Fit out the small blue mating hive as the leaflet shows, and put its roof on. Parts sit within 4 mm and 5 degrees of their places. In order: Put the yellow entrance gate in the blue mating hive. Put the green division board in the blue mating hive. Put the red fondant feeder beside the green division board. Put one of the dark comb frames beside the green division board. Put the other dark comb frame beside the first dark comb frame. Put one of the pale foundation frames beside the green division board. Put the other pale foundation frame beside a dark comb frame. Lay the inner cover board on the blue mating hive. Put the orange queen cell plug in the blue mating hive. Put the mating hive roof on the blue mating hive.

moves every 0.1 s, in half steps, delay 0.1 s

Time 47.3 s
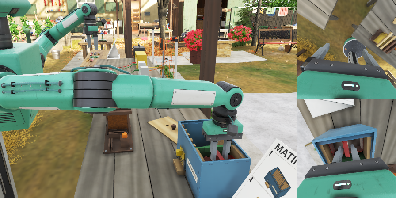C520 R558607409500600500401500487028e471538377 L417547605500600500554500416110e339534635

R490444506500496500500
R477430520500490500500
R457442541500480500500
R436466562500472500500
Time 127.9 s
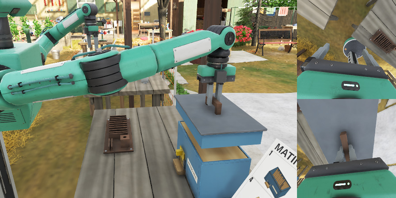C520 R556570433500600499599500513016e473531390 L417547605500600500554500416110e339534635

hold
hold
hold
hold
R495494496
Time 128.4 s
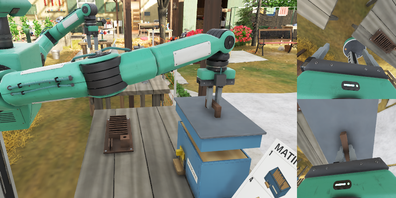C520 R555571432500600499599500513016e473531389 L417547605500600500554500416110e339534635

hold
hold
R496496498
hold
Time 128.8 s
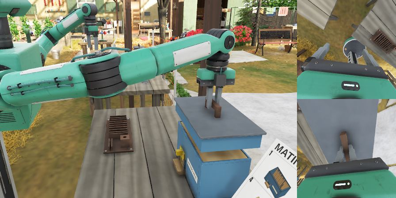C520 R555571432500600499599500513016e473531389 L417547605500600500554500416110e339534635

hold
R497496499
R497502499
R497506499
R496506498
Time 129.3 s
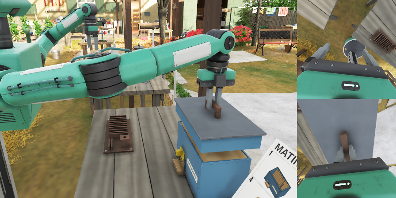C520 R555572432500600499599500513016e473532389 L417547605500600500554500416110e339534635

R495506499
R495506499
R496506498
R497506499
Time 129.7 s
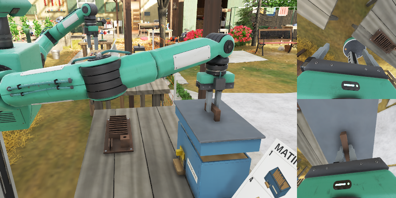C520 R555574432500600499599500513016e473533388 L417547605500600500554500416110e339534635

R497506499
R496504498
R496504498
R496506498
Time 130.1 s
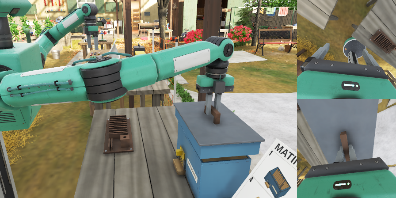C520 R555577432500600499599500513016e473534387 L417547605500600500554500416110e339534635

R496506498
R497506499
R497506499
R496506498
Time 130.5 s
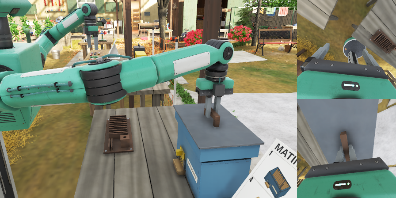C520 R555580432500600500599500513016e474536387 L417547605500600500554500416110e339534635

R498506497
R498506497
R497506499
R497504499
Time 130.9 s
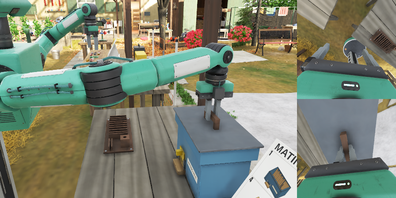C520 R555582432500600500599500513016e474537386 L417547605500600500554500416110e339534635

R497504499
R496506498
R496506498
R496506498
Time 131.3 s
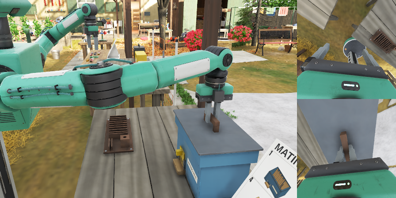C520 R555585432500600500599500513016e474538386 L417547605500600500554500416110e339534635

R497506499
R497508499
R497494499500500500500
hold
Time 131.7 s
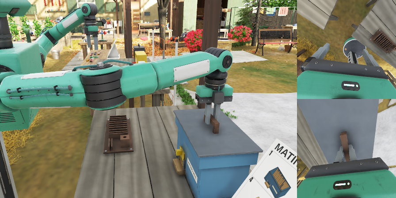C520 R555585432500600500599500513016e474538386 L417547605500600500554500416110e339534635

hold
hold
hold
hold
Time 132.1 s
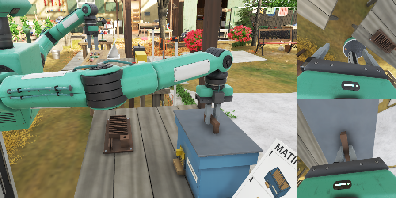C520 R555585432500600500599500513016e474538386 L417547605500600500554500416110e339534635

R497498499500500500518
hold
hold
hold
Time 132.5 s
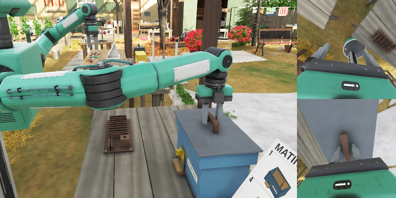C520 R555585432500600500599500513034e474538386 L417547605500600500554500416110e339534635

R496492498
R496472498
R491448500500500500509
R479428503
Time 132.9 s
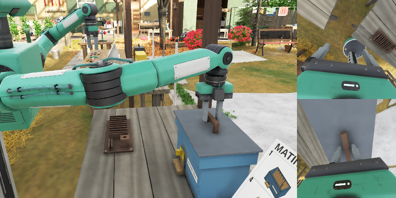C520 R555581432500600500599500513034e474537386 L417547605500600500554500416110e339534635

R464418505500500500517
R449416508
R441420510501500502514
R441426510
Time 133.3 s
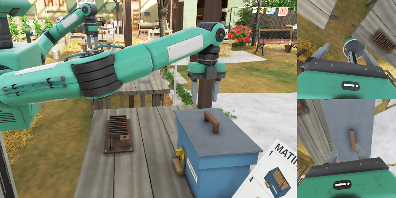C520 R545562434500600500599500513073e470528381 L417547605500600500554500416110e339534635

R448434509500500500507
R459448505
R472466504
R487484501
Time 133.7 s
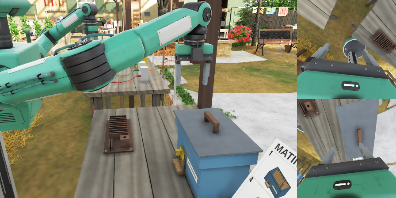C520 R536550436500600499599500513080e467523378 L417547605500600500554500416110e339534635

hold
hold
hold
hold
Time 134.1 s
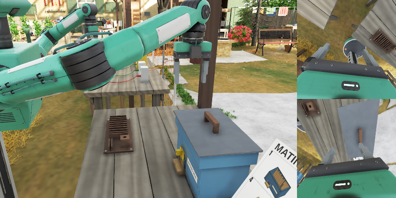C520 R535550436500600499599500513080e467523378 L417547605500600500554500416110e339534635

hold
hold
hold
hold
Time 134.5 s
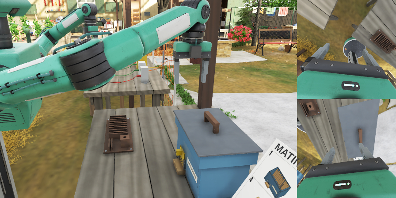C520 R535550436500600499599500513080e467523378 L417547605500600500554500416110e339534635

hold
hold
hold
hold
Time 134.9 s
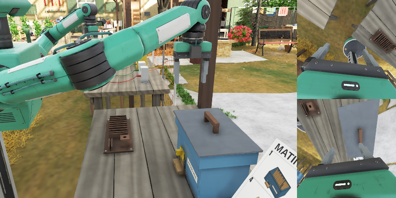C520 R535550436500600499599500513080e467523378 L417547605500600500554500416110e339534635

done
